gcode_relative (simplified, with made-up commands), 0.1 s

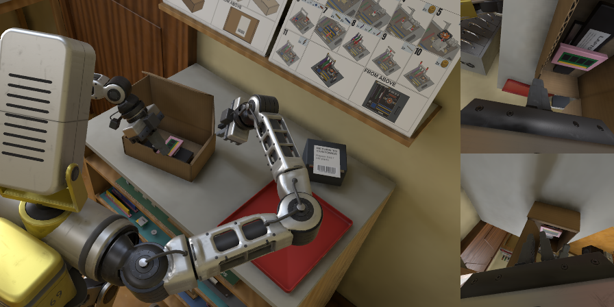R 525 -103 152, 18 59 -79, -86 -30 -42, 12. L 421 19 92, 5 -64 -77, 100 8 0, 0. Base. Camera -212 -483 929, 63 29 -72, 49 -87 7

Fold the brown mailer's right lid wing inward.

T1 G91 G1 X7.8 Y0.2 Z2.8 A0.2 B0.3 C-0.2 S52.2
T2 G91 G1 X-0.2 Y26.2 Z8.0 A0.8 B-1.3 C-0.7 S0.0
